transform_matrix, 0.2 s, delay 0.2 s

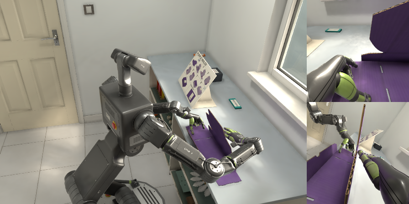R 494 -296 851, -7 36 -93, 36 88 31, 28, tips 55 104 74, 26 140 101, 4 153 102, -18 145 97, -40 123 85. L 502 -36 775, 5 -54 -84, -100 -7 -1, 56, tips 19 1 125, 16 -96 126, 6 -44 72, -10 -40 65, -22 -40 58. Base. Camera -444 -1024 1905, 43 70 -56, 86 -52 1
right matrix: -0.931 0.358 -0.073 0.494 0.311 0.881 0.358 -0.296 0.192 0.311 -0.931 0.851; gripper: 0.028; thumb: 0.055 0.104 0.074; index: 0.026 0.140 0.101; middle: 0.004 0.153 0.102; ring: -0.018 0.145 0.097; little: -0.040 0.123 0.085
left matrix: 0.057 -0.997 0.045 0.502 -0.836 -0.073 -0.543 -0.036 0.545 -0.007 -0.838 0.775; gripper: 0.056; thumb: 0.019 0.001 0.125; index: 0.016 -0.096 0.126; middle: 0.006 -0.044 0.072; ring: -0.010 -0.040 0.065; little: -0.022 -0.040 0.058
base: 0.000 0.000 0.000

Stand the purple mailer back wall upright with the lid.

right matrix: -0.927 0.347 -0.144 0.457 0.340 0.938 0.072 -0.300 0.160 0.018 -0.987 0.826; gripper: 0.029; thumb: 0.056 0.104 0.075; index: 0.027 0.143 0.098; middle: 0.005 0.153 0.102; ring: -0.018 0.144 0.097; little: -0.040 0.122 0.086
left matrix: 0.067 -0.997 0.030 0.499 -0.842 -0.072 -0.534 -0.036 0.535 0.011 -0.845 0.765; gripper: 0.060; thumb: 0.015 0.004 0.124; index: 0.015 -0.097 0.126; ring: -0.010 -0.040 0.064; little: -0.021 -0.040 0.058
